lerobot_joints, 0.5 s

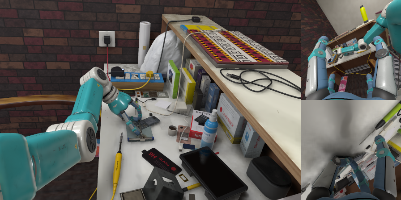R joints 53 21 8 47 -30 -93 87, 589 -532 18, -1 -69 -72, -11 -72 69, 0, tips 0 -4 121, 75 0 122, 0 6 122, -77 0 121. L joints 37 45 -15 137 -82 46 -85, 338 63 326, 8 -99 -7, -95 -10 31, 126, tips 0 73 123, 73 0 123, 0 -73 123, -73 0 123. Torso joints 362. Camera -131 -443 528, 85 -16 -51, -14 -99 7
{"right_j1.pos": 52.5, "right_j2.pos": 21.0, "right_j3.pos": 8.1, "right_j4.pos": 47.2, "right_j5.pos": -29.8, "right_j6.pos": -93.0, "right_j7.pos": 86.9, "right_grip.pos": 0, "right_thumb_x.pos": 0.0, "right_thumb_y.pos": -4.0, "right_thumb_z.pos": 120.7, "right_index_x.pos": 75.4, "right_index_y.pos": 0.0, "right_index_z.pos": 121.9, "right_middle_x.pos": 0.0, "right_middle_y.pos": 6.4, "right_middle_z.pos": 121.6, "right_ring_x.pos": -77.0, "right_ring_y.pos": 0.0, "right_ring_z.pos": 120.8, "left_j1.pos": 37.3, "left_j2.pos": 45.4, "left_j3.pos": -14.7, "left_j4.pos": 136.7, "left_j5.pos": -81.9, "left_j6.pos": 46.0, "left_j7.pos": -85.4, "left_grip.pos": 100, "left_thumb_x.pos": 0.0, "left_thumb_y.pos": 72.7, "left_thumb_z.pos": 123.1, "left_index_x.pos": 72.8, "left_index_y.pos": 0.0, "left_index_z.pos": 123.1, "left_middle_x.pos": 0.0, "left_middle_y.pos": -72.8, "left_middle_z.pos": 123.1, "left_ring_x.pos": -72.8, "left_ring_y.pos": 0.0, "left_ring_z.pos": 123.1, "t1.pos": 361.9}

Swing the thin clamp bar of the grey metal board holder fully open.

{"right_j1.pos": 45.7, "right_j2.pos": 19.6, "right_j3.pos": 7.9, "right_j4.pos": 55.2, "right_j5.pos": -30.8, "right_j6.pos": -88.9, "right_j7.pos": 92.6, "right_grip.pos": 0, "right_thumb_x.pos": 0.0, "right_thumb_y.pos": 17.0, "right_thumb_z.pos": 103.1, "right_index_x.pos": 75.1, "right_index_y.pos": 0.0, "right_index_z.pos": 122.1, "right_middle_x.pos": 0.0, "right_middle_y.pos": -26.6, "right_middle_z.pos": 89.6, "right_ring_x.pos": -75.0, "right_ring_y.pos": 0.0, "right_ring_z.pos": 122.3, "left_j1.pos": 38.1, "left_j2.pos": 45.3, "left_j3.pos": -15.2, "left_j4.pos": 136.5, "left_j5.pos": -82.5, "left_j6.pos": 46.0, "left_j7.pos": -84.8, "left_grip.pos": 100, "left_thumb_x.pos": 0.0, "left_thumb_y.pos": 72.7, "left_thumb_z.pos": 123.1, "left_index_x.pos": 72.8, "left_index_y.pos": 0.0, "left_index_z.pos": 123.1, "left_middle_x.pos": 0.0, "left_middle_y.pos": -72.8, "left_middle_z.pos": 123.1, "left_ring_x.pos": -72.8, "left_ring_y.pos": 0.0, "left_ring_z.pos": 123.1, "t1.pos": 360.8}
